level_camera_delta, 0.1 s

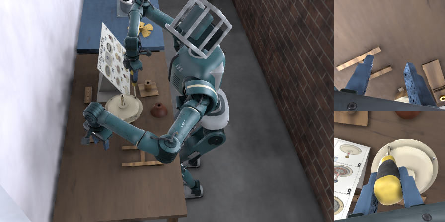R -141 1111 1168, -1 100 0, 54 0 -84, 29. L -244 1090 732, 0 100 1, -82 -1 57, 46. Base. Camera 1371, 2 76 64, 100 -3 0

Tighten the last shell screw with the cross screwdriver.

R500503500499558499471 L500500500 B500500500
